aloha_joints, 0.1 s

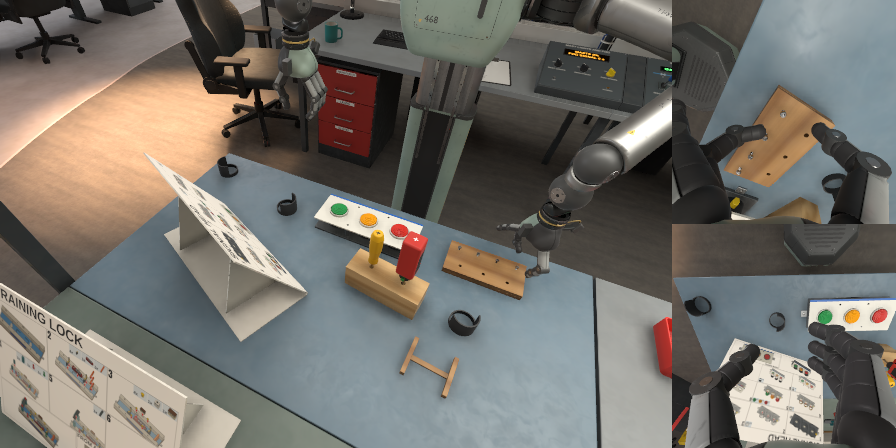R joints 128 53 -123 123 -76 18 63, 444 -276 317, 0 0 -100, -6 100 0, 56, tips 0 -38 145, 23 36 147, 0 36 147, -23 36 146. L joints 89 60 -123 104 -56 -8 -18, 446 361 59, 0 -1 -100, 87 50 0, 50, tips 0 41 140, 23 -102 129, 0 -27 131, -23 -102 129. Torso joints 832. Base. Camera 1144 157 759, -62 -29 -73, -44 90 2
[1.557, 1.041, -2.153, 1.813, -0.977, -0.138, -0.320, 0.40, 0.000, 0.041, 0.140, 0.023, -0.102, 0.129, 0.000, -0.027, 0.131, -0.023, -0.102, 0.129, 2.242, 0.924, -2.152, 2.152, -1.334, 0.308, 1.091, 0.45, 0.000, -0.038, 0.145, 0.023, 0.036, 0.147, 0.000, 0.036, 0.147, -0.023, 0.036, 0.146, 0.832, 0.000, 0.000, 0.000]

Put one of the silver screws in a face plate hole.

[1.542, 1.029, -2.155, 1.802, -0.967, -0.147, -0.315, 0.27, 0.000, 0.032, 0.129, 0.023, -0.102, 0.130, 0.000, -0.019, 0.131, -0.023, -0.102, 0.129, 2.243, 0.924, -2.152, 2.154, -1.334, 0.308, 1.092, 0.44, 0.000, -0.037, 0.145, 0.023, 0.037, 0.147, 0.000, 0.036, 0.147, -0.023, 0.035, 0.146, 0.832, 0.000, 0.000, 0.000]
